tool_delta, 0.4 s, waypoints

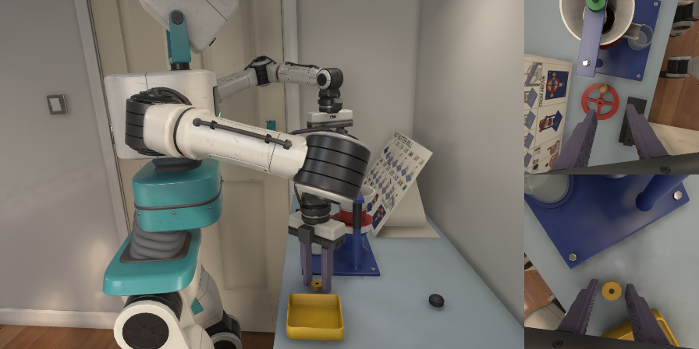R 103 479 722, 0 100 -1, 70 -1 -72, 44. L 195 273 1040, 0 100 1, -98 0 -21, 47. Base. Camera 495, -2 27 96, 100 6 0

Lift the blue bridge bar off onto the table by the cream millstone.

R500500500 L638502466500501533500
